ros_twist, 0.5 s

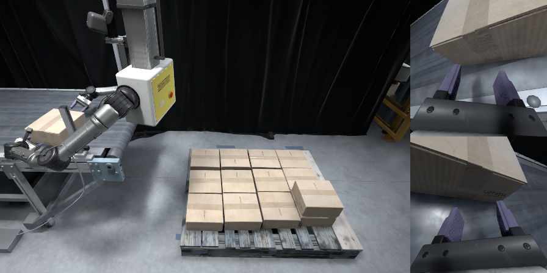R 679 -110 775, 23 88 -42, 82 6 57, 60. L 647 285 774, 36 -83 -42, -82 -6 -57, 60. Base. Camera -590 1027 1621, 20 -77 -60, -96 -27 2

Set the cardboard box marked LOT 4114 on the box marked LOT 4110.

right_twist: {linear: {x: -0.001, y: 0.019, z: -0.020}, angular: {x: 0.00, y: 0.00, z: 0.00}}
right_gripper: {position: 0.060}
left_twist: {linear: {x: 0.001, y: -0.019, z: -0.018}, angular: {x: 0.00, y: 0.00, z: 0.00}}
left_gripper: {position: 0.060}
cmd_vel: {linear: {x: 0.000, y: 0.000}, angular: {z: 0.000}}
